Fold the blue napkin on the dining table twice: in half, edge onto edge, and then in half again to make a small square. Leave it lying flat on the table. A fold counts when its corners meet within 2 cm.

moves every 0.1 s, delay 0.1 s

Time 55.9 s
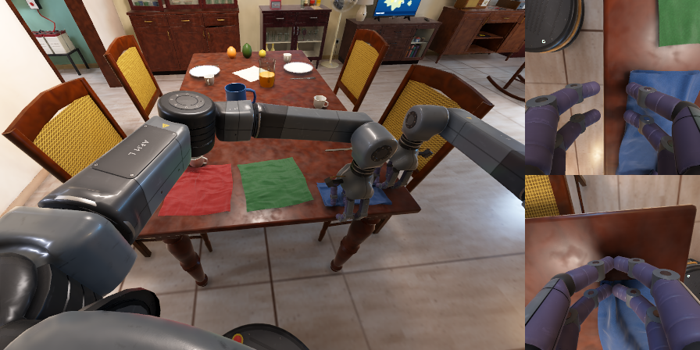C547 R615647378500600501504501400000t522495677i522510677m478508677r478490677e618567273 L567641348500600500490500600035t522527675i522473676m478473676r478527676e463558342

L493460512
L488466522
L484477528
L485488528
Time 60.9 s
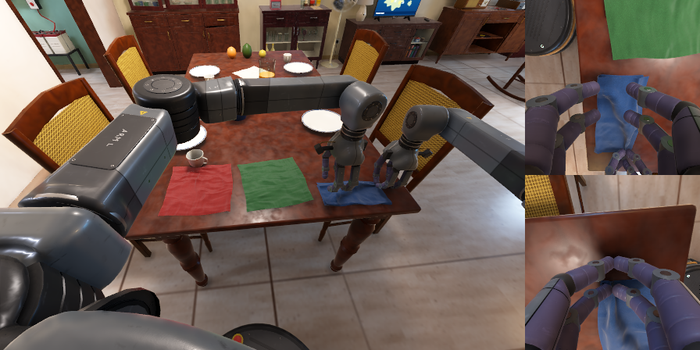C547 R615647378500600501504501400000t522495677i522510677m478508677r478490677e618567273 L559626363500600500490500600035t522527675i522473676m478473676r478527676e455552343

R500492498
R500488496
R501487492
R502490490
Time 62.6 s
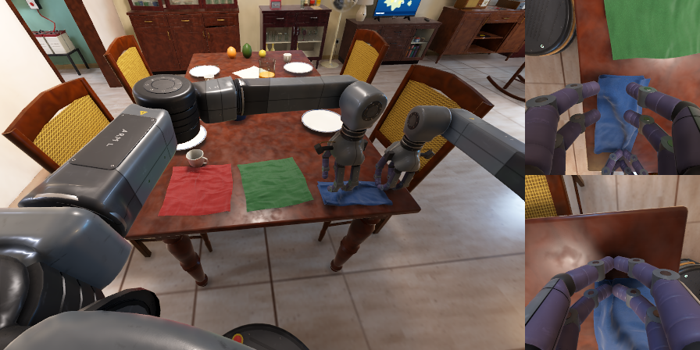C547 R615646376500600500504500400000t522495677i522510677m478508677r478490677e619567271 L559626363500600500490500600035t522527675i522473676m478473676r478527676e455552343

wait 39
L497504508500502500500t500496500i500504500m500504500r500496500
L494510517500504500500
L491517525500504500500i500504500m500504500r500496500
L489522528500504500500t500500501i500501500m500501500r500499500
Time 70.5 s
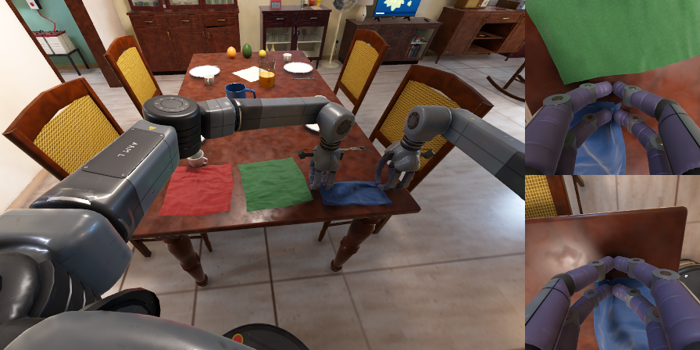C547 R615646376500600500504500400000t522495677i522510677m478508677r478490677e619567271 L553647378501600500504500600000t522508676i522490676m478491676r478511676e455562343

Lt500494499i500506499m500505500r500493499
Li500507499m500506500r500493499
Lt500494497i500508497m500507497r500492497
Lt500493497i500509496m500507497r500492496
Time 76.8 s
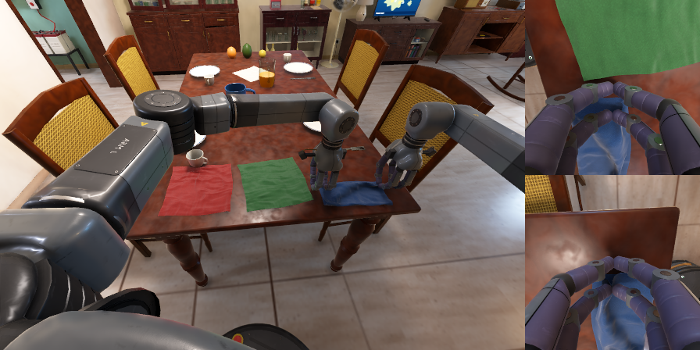C547 R614643375500600500508500400000t522495677i522510677m478508677r478490677e621566270 L552642373500600500499500600000t522509675i522493676m478492675r478508675e452560343

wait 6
R500501502 L500491500500498500500t500499499i500502499m500502499r500498499
R500503503 L499481500500497500500t500506500i500494500m500494500r500505500
R500505503 L497473500500497500500t500516501i500483501m500483501r500516501
R500506503 L496469500500497500500t500520501i500478501m500478501r500521501
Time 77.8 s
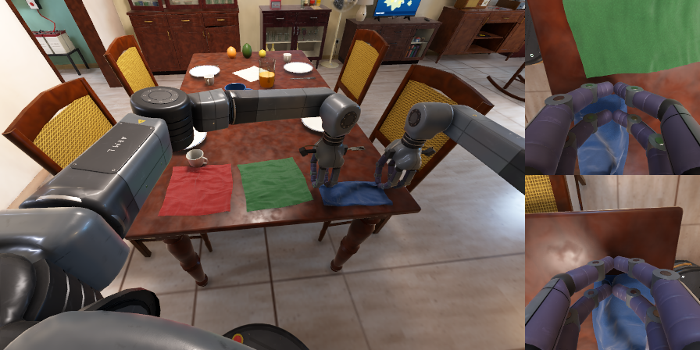C547 R614644376500600500508500400000t522495677i522510677m478508677r478490677e620566271 L552635373500600500495500600007t522515675i522488676m478487675r478513675e450557343

R499506503 L495472501500497500500m500483501
R499504502 L494479500500498500500t500507500i500491500r500509500
R501502501 L496489500t500501500i500498500m500498500r500502500
Lt500499500
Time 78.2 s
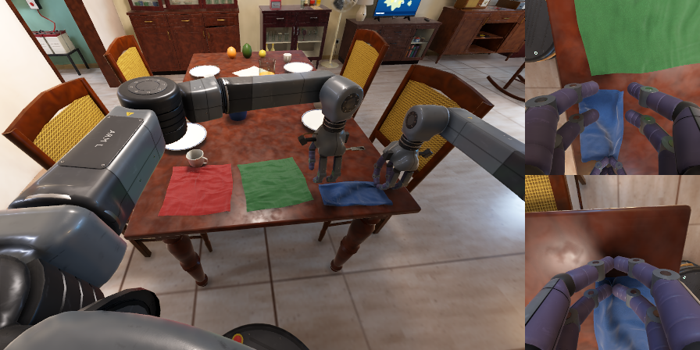C547 R614646377500600500508500400000t522495677i522510677m478508677r478490677e619567272 L550626373501600500492500600039t522529676i522471676m478471676r478529676e448553343

R500500500 Lm500501500r500499500
L500500500500499501500t500499500
Lt500499500i500501500m500502500r500499500
L500500500500500500500t500499500
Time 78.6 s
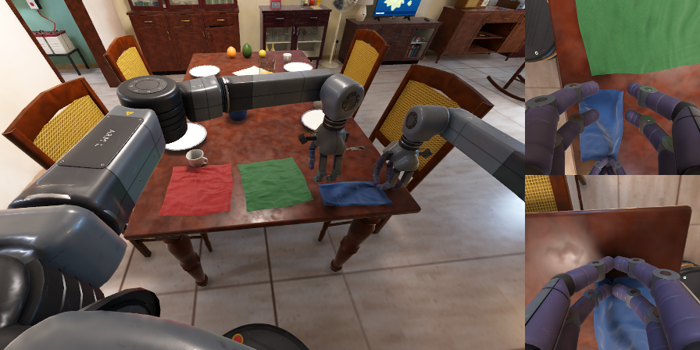C547 R614646377500600500508500400000t522495677i522510677m478508677r478490677e619567272 L550626373500600500491500600037t522528676i522472676m478472676r478528676e448553343

Lt500499500r500499500
Lt500499500i500501500m500501500r500499500
L499499500
hold
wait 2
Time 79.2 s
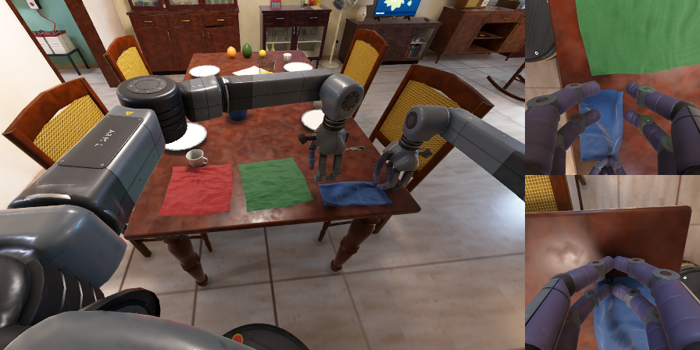C547 R614646377500600500508500400000t522495677i522510677m478508677r478490677e619567272 L550626373500600500492500600034t522527676i522473676m478473676r478527676e448553343

hold
hold
hold
hold
hold
hold
hold
hold
L500500500
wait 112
Rr500508497 L497499498t500501500i500499500m500499500r500501500
R500500501t500500498i500497498m500498498r500503498 L493497497
R500499502t500488499i500508499m500509499r500492499 L489496496
R499498503t500483499i500515499m500517499r500485499 L486495494m500499500
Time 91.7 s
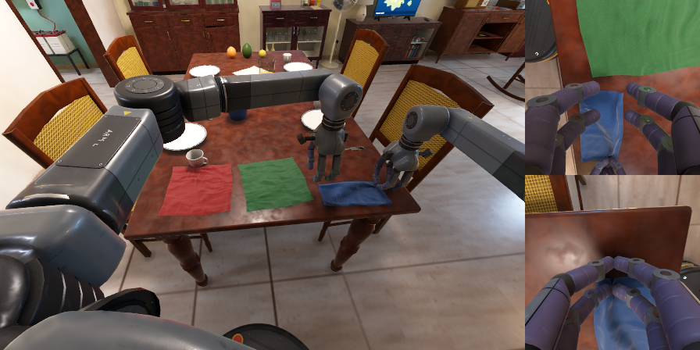C547 R614647377500600500507500400000t522494677i522510677m478508677r478490677e618567272 L548625373500600500492500600036t522528676i522472676m478473676r478528676e445552343

R499498504t500481500i500516500m500518500r500483500 L484495493
R499497504i500512500r500488500 L483494493
R499495504 L482495493
R499493503500498500500m500502500 L482495493
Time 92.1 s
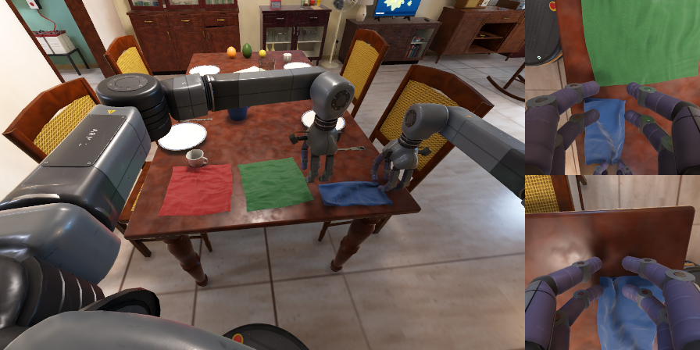C547 R614645379500600500508500400032t522474676i522525676m478526676r478474676e617566274 L541623370500600501492499600036t522528676i522472676m478472676r478528676e437551343

R500491502500492500500 L482495493
R500489501500485500500 L483494493
R498485500500482500500 L483495493
R497482499500482500500 L483495493
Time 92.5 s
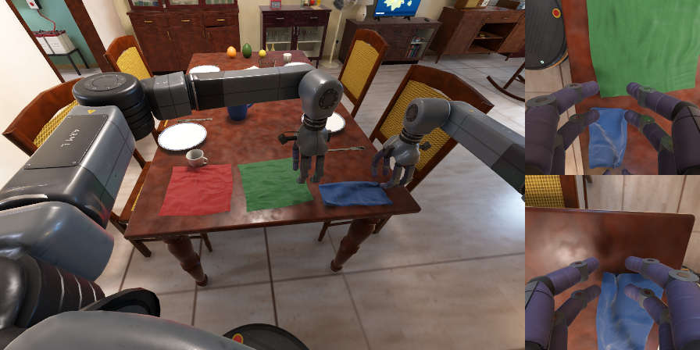C547 R614641380500600500523500403034t522473676i522527676m478527676r478473676e617564274 L533621367500600501492499600036t522528676i522472676m478472676r478528676e429551341

R495479497500482500500 L482495493
R493479495500482500500 L482495493
R491479494500482500500 L482495492
R489479493500482500500 L482496492
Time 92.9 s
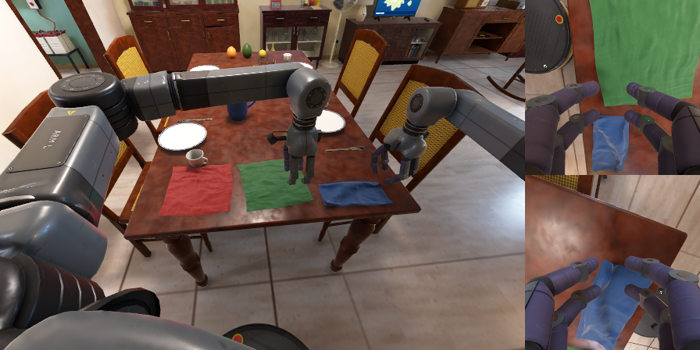C547 R611632378500600500549500413034t522473676i522527676m478527676r478473676e619561272 L525619364500600501492499600036t522528676i522472676m478472676r478528676e421550339

R488481492500482500500 L482496493
R486484491500481500500 L482496493
R484485490500481500500 L483496493
R484487489499482500500 L483497493e485495493
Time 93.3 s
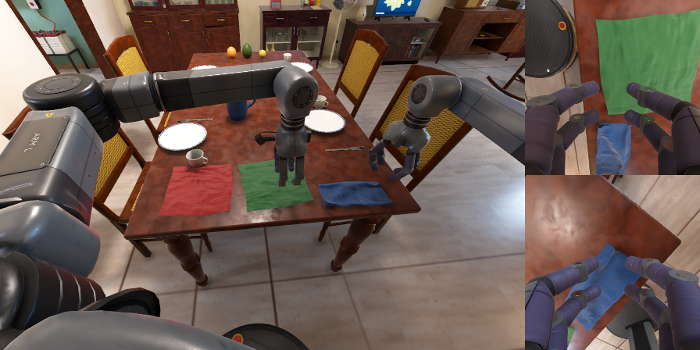C547 R606625375500600501569500427034t522473676i522527676m478527676r478473676e622559270 L518617361500600501492500600036t522528676i522472676m478472676r478528676e415550337

R482489488499482500500 L482497493
R481491488500482500500 L482497493
R481492488500482500500 L482497493
R481493488499482500500 L482497493
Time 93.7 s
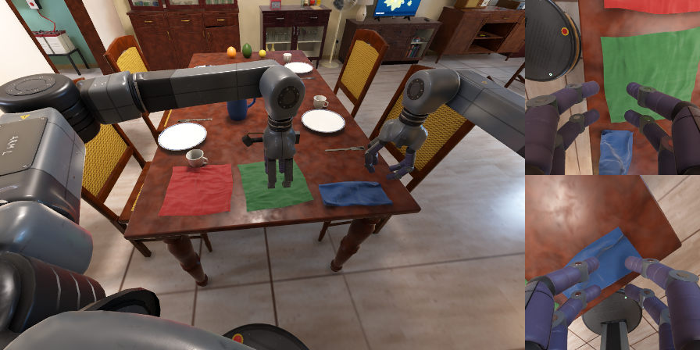C547 R597620370501600501588500452034t522473676i522527676m478527676r478473676e625557266 L509616358500600500492500600036t522528676i522472676m478472676r478528676e405549332

R481495487499482501500 L482498493
R480496487499482501500 L482498493
R482498489500482500500 L484499493
R484499491500482500500 L486499494
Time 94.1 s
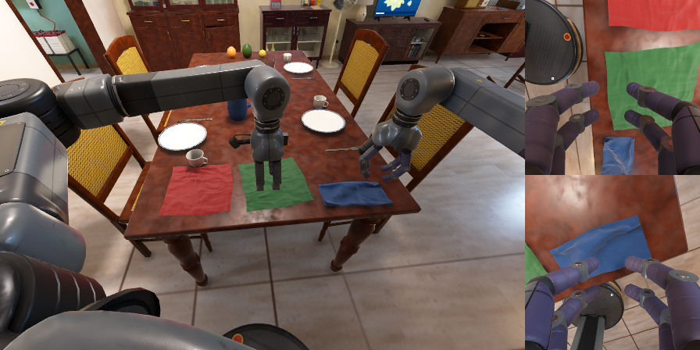C547 R589618364500600500598500478034t522473676i522527676m478527676r478473676e626556265 L502615355500600500492500600036t522528676i522472676m478472676r478528676e398549328

R488500492499482500500 L489500496
R491500494499483500500 L493500497
R496500497500490500500 L497500498
hold
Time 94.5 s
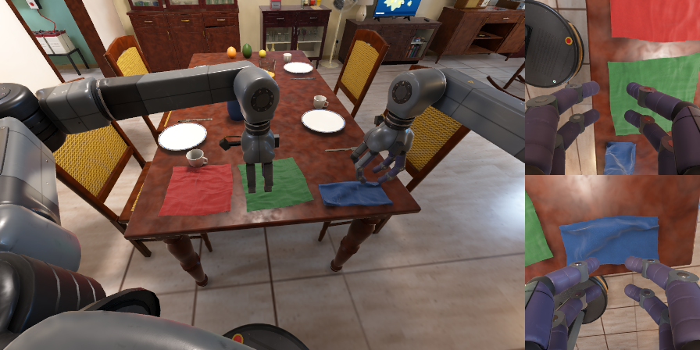C547 R584618361500600500600500504034t522473676i522527676m478527676r478473676e626556264 L498615353500600500492500600036t522528676i522472676m478472676r478528676e395550326

hold
hold
R500509505
R500520510
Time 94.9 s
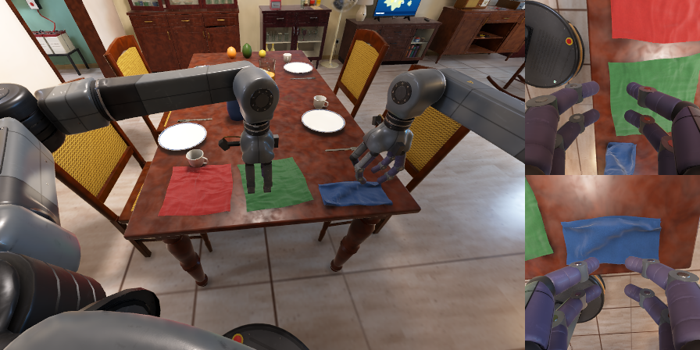C547 R584618362500600500600500505034t522473676i522527676m478527676r478473676e626557265 L497615353500600500492500600036t522528676i522472676m478472676r478528676e395550326

R500531512
R500536513500501500500
R500539511
R500540508501501500500
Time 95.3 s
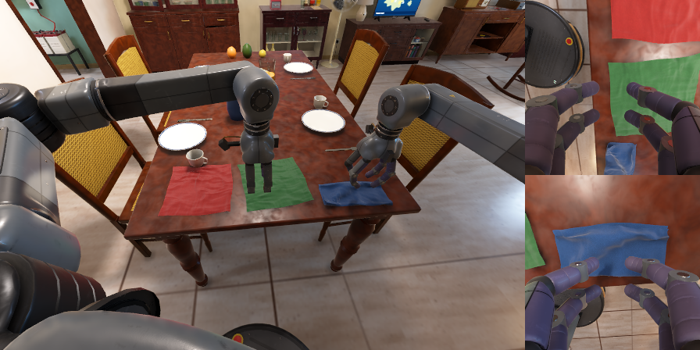C547 R584632367500600500600500504034t522473676i522527676m478527676r478473676e622563269 L497615353500600500492500600036t522528676i522472676m478472676r478528676e395549326

R501535505501501500500
R500528503501501500500
R500519501
R500513499
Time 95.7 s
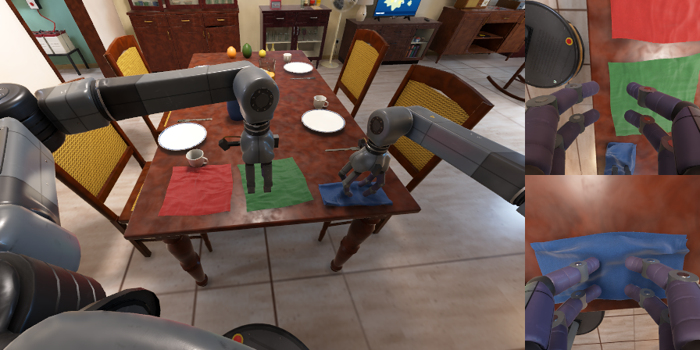C547 R584646369500600500600500502034t522473676i522527676m478527676r478473676e620568270 L497615353500600500492500600036t522528676i522472676m478472676r478528676e395550326

hold
R500504500
R500504500
hold
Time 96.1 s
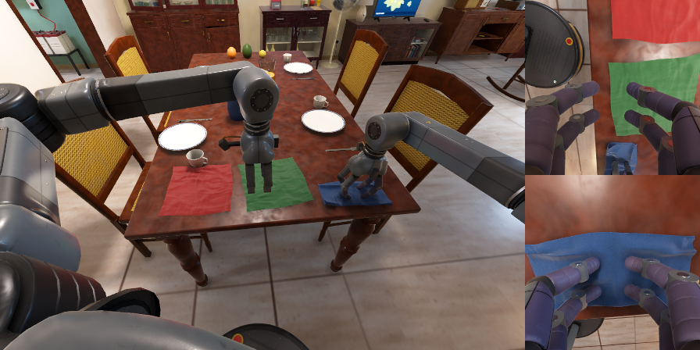C547 R584647369500600501600500502034t522474676i522527676m478527676r478474676e620568270 L497615353500600500492500600036t522528676i522472676m478472676r478528676e395550326

Rt500504500i500496500m500496500r500503500
Rt500505500i500495500m500495500r500504500
R501503500t500505500
Rt500505500i500495500m500496500r500504500
Rt500505500i500495500m500496500r500504500
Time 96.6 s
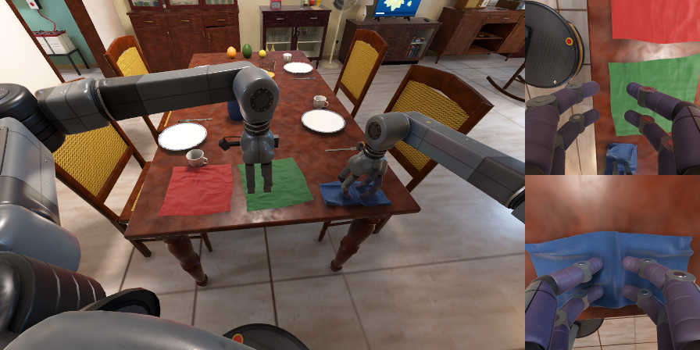C547 R584647369500600501600500502025t522478676i522522676m478522676r478477675e620568270 L497615353500600500492500600036t522528676i522472676m478472676r478528676e395550326

R500503499t500505500i500495500m500496500
Rt500505500i500495500m500496500r500504500
Rt500505500i500495500m500496500
Rt500505500i500495500m500496500r500503500
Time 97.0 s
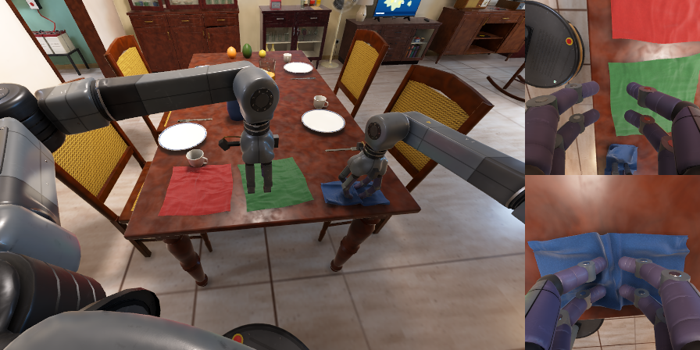C547 R584647369500600501600500502012t522485676i522516676m478517675r478482675e620568270 L497615353500600500492500600036t522528676i522472676m478472676r478528676e395550326

Rt500505500i500495500m500496501r500503501
Rt500505500i500495500m500496501r500503501
Rt500505500i500495500m500496500r500504500
Rt500505500i500495500m500495500r500505500
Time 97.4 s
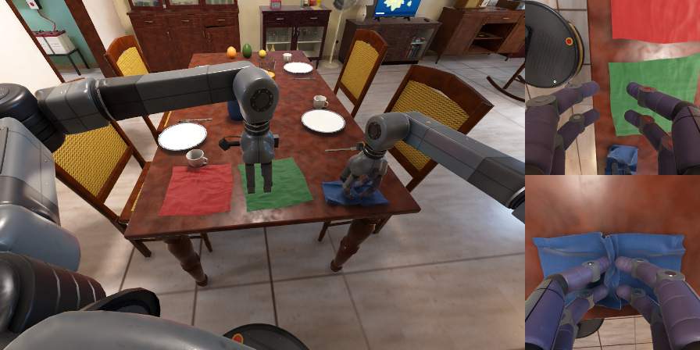C547 R584647369500600501600500502002t522491676i522512676m478513676r478485676e620568270 L498615353500600500492500600036t522528676i522472676m478472676r478528676e395550326

Rt500505500i500494500m500495500r500505500
Rt500506499m500495500r500504500
R501503499t500501499i500499499m500495500r500505500
Rm500495500r500505500
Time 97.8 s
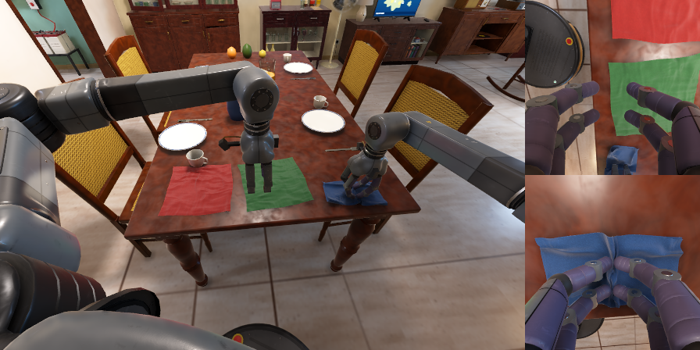C547 R584647369500600501600500502000t522492677i522511677m478509676r478489676e621568270 L498615353500600500492500600036t522528676i522472676m478472676r478528676e395550326

Rm500494500r500506500
Rt500504498i500495498m500496498r500504498
Rt500507497i500490496m500491495r500509495
R500504499t500511496i500485494m500486493r500514493
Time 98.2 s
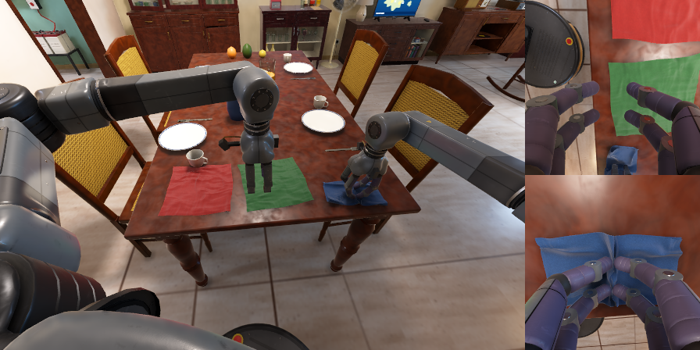C547 R584647369500600501600500502000t522492676i522511676m478508677r478489676e620568270 L498615353500600500492500600036t522528676i522472676m478472676r478528676e395550326

Rt500511495i500483493m500484492r500516493
Rt500511495
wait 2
R500495500m500485493
R500489499
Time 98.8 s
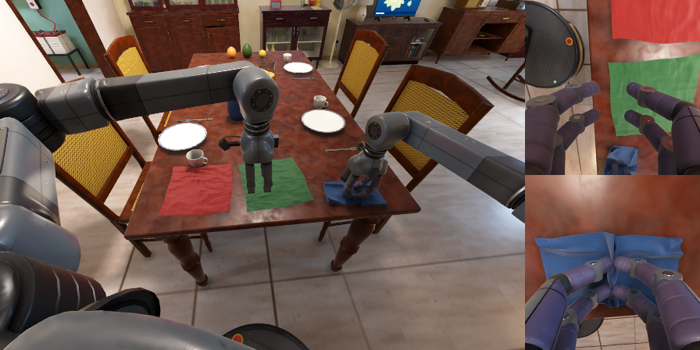C547 R584647369500600501600500502000t522492676i522511676m478508676r478489676e620568270 L497615353500600500492500600036t522528676i522472676m478472676r478528676e395550326

R498479499
R496471499
R492464499
R487462499
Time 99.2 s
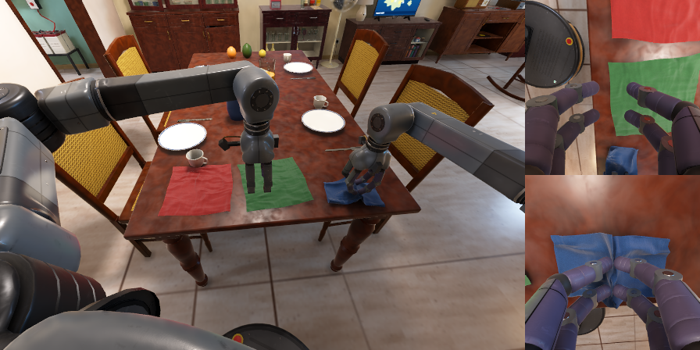C547 R583639369500600501600500502000t522492676i522511676m478508676r478489676e621565270 L497615353500600500492500600036t522528676i522472676m478472676r478528676e395549326

R480464499
R475469498499500500500
R472477498
R471485498
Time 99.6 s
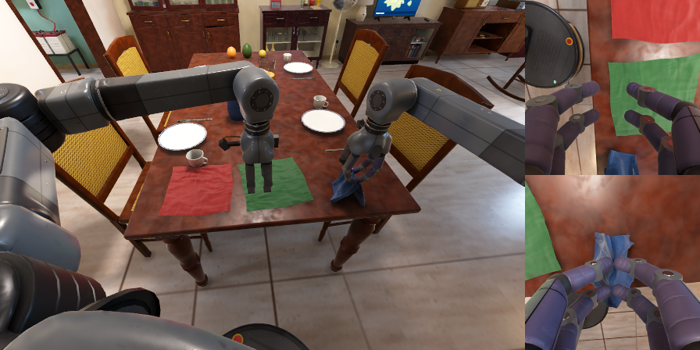C547 R574622368500600500600500502000t522492676i522511676m478508676r478489676e619558273 L497615353500600500492500600036t522528676i522472676m478472676r478528676e395550326

R476493498
R482497499
R491499500
hold
